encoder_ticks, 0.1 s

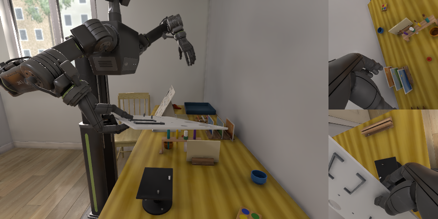R joints -51 37 59 115 92 -67 112, 312 -490 280, 81 55 -18, 0 -31 -95, 0, tips 13 34 103, 20 44 105, 5 44 105, -8 36 47, -18 35 43. L joints 131 37 -112 128 -84 69 -155, 402 101 440, 6 47 -88, -56 74 36, 81, tips 13 10 103, 18 -89 104, 3 -90 105, -11 -90 102, -24 -88 86. Torso joints 848. Base. Camera 472 -848 406, -19 95 -25, 98 19 0
1466,2472,2724,3358,3097,1288,3319,0,13,34,103,20,44,105,5,44,105,-8,36,47,-18,35,43,3544,2473,777,3501,1090,2834,284,81,13,10,103,18,-89,104,3,-90,105,-11,-90,102,-24,-88,86,848,0,0,2048

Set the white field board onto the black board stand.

1485,2349,2676,3391,3080,1363,3346,0,19,71,77,14,23,92,3,24,91,-8,36,46,-18,35,43,3543,2473,776,3501,1089,2833,284,81,13,10,103,18,-89,104,3,-90,105,-11,-90,102,-24,-88,86,848,0,0,2048
